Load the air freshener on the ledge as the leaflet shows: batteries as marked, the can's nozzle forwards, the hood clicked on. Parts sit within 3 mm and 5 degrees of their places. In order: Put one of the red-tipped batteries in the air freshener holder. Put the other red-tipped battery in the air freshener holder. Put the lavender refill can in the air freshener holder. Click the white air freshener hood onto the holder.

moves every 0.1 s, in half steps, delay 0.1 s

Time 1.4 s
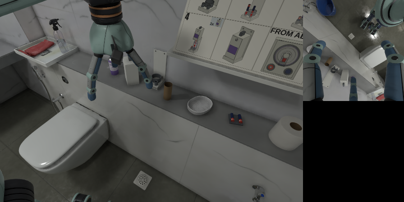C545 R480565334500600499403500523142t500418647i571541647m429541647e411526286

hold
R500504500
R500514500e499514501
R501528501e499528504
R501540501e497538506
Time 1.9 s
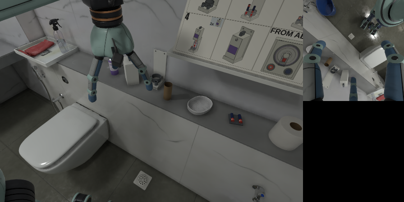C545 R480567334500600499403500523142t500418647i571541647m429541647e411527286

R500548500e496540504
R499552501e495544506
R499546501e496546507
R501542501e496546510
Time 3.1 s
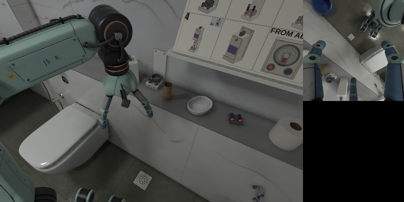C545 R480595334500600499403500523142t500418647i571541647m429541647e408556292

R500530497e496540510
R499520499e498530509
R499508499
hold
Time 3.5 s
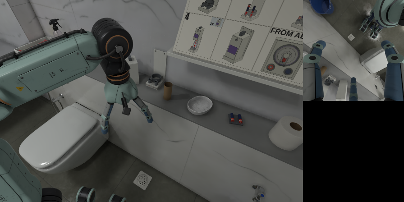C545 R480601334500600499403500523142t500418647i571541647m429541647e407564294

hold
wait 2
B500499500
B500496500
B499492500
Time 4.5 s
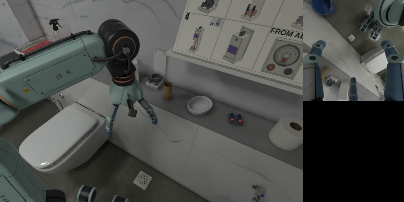C545 R484601332500600499403501523142t500418647i571541647m429541647e412564292

B498474500
B498471500
B497469500
B497467500
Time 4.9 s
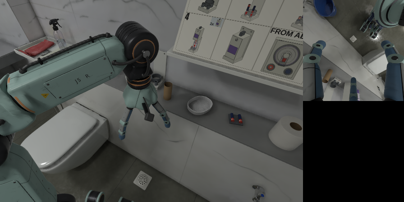C545 R495601329500600499403501523142t500418647i571541647m429541647e422564289

B497465500
B497463500
B496462500
B496462500
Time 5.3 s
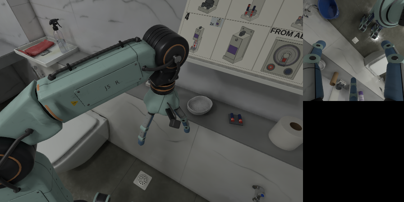C545 R510601324500600499403500523142t500418647i571541647m429541647e437564284

B497462500
B497462500
B497463500
R501500499 B497464500
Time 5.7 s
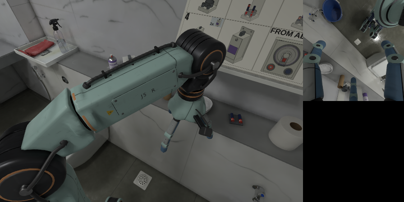C545 R526601319500600499403500523142t500418647i571541647m429541647e453564279

B497465500
B497467500
B497469500
B497472500
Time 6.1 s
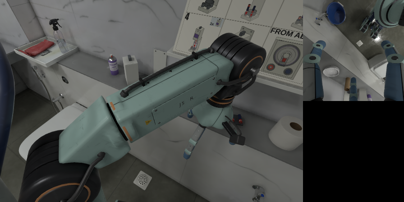C545 R541601314500600499403500523142t500418647i571541647m429541647e468564274

B497474500
B498477500
B499481500
B499485500
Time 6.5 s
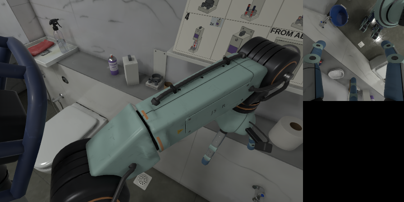C545 R551601310500600499403500523142t500418647i571541647m429541647e478564271

B499488500
B499492500
hold
hold
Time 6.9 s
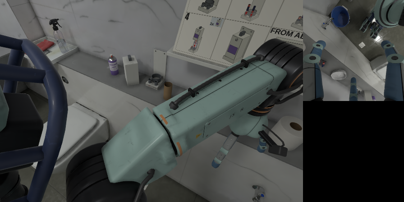C545 R557601309500600499403500523142t500418647i571541647m429541647e484564269

R500502503500502500500t500501500i499500500m501500500
R513514512503518503500t500512500i490494500m510494500
R528530523505536507500
R544550538508560512500t500511499i491495499m509495499
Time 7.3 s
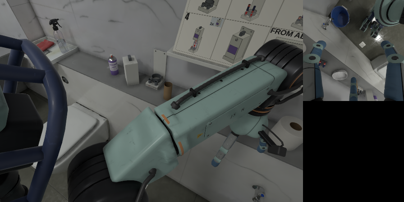C545 R557603310500600500404500528142t500421647i568539647m432540647e485564269

R556566551511580515500t500507499i491495499m509495499
R562576556508594518500t500506500i490495500m510495500
R561580558507600520500t500505500i490494500m510494500
R558578555505600521500t500506500i489494500m511494500
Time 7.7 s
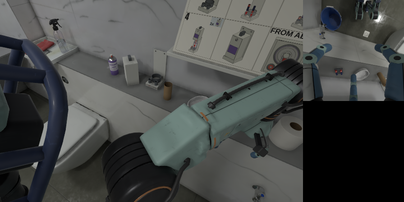C545 R569616320491599509435488575113t500434646i555532646m445532646e498566275

R555576553505600521500t500507500i490494500m510494500
R553572551505600521500t500508500i490494500m510494500
R552566550504600522500t500508500i490494500m510494500
R549560550504600522500t500508500i490494500m510494500
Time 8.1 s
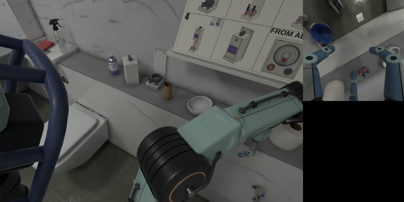C545 R581633332487597520506480598090t500442647i543525647m457525647e511570281

R546556550504602522500t500509500i490494500m510494500
R543550547504600522500t500509500i490494500m510494500
R543544550505602524500t500512500i490494500m510494500
R543534550508602524500t500512500i489494500m511494500
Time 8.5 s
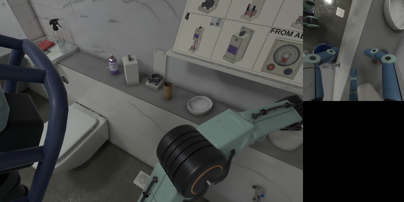C545 R591645343490594532574486566065t500453647i532518647m468519647e520575285

R541526550511600524500t500512500i489494500m511494500
R539516552513600525500t500512500i491495500m509495500
R537508555515598525500t500512500i495497500m505497500
R532500551520590523500t500512500i497498500m503498500
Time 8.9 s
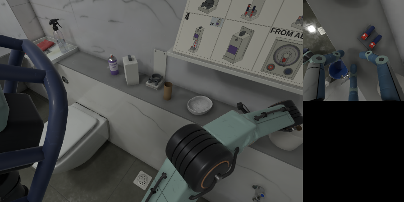C545 R601651354501591542600501496037t500467647i520512647m480512647e524578289

R528494544519580520500t500503499i494496498m506496498
R520494532516558515500t500513494i480489489m520488489
R514494521512538511500t500504499i495497498m505497498
R506496511506518505500t500515494i486492491m514492491
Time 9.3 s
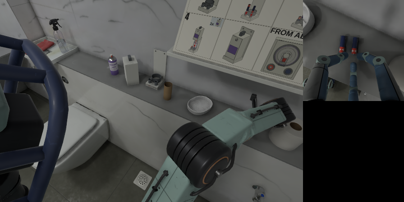C545 R607651364513586549580520443017t500478645i512507645m488507645e525579291

R502498504t500497503i510506505m490507505
hold
Rt500493504
R500502500m495503502
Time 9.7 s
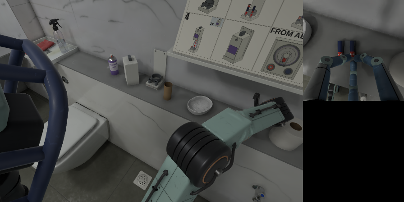C545 R608650365515585550574523437007t500485644i509504643m491505643e525580291

R499510504494498503500
R498518509486496506500
R501524511485496508500
R502524507488498508500
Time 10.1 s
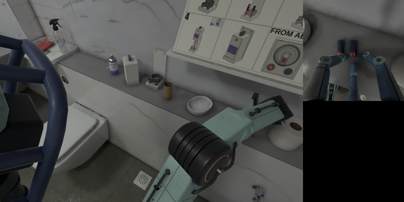C545 R608652366513588546575522437022t500480646i516509646m484510646e527581293

R500514503
hold
Rm498501501
hold
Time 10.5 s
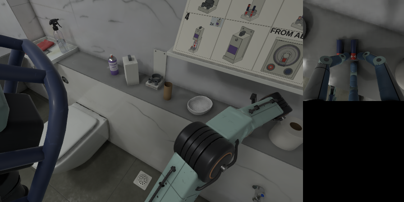C545 R608655367509591541575521437022t500480646i516509646m485509646e530584295

R501502501t500504500i496498500m501498501
Rm502498501
Rt500504500
Rt500504500i497498500m503498501
Rt500502499i497498498m502499499
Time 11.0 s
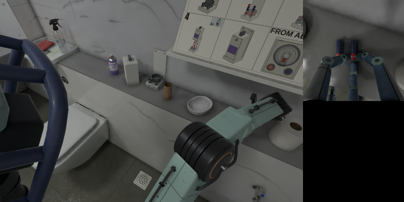C545 R608655367509591541575521437015t500484646i514508647m487507646e530584295

R500502500t500506497i492495495m507496496
Rt500510495i487492492m511493492
Rt500506497i492495496m506496496
Rt500503499i494496497m502499499
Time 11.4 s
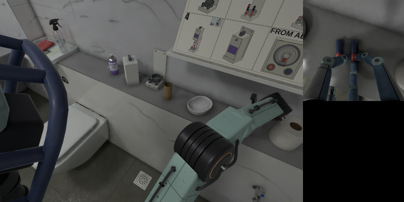C545 R608655367509590542575521437010t500486645i512508646m490505644e530584295

Ri494495497m500501501
R499498501t500504498i493494496m500501500
R500496500501500499500t500506497i492493495m502500499
R500494500t500507497i491492495m504498499
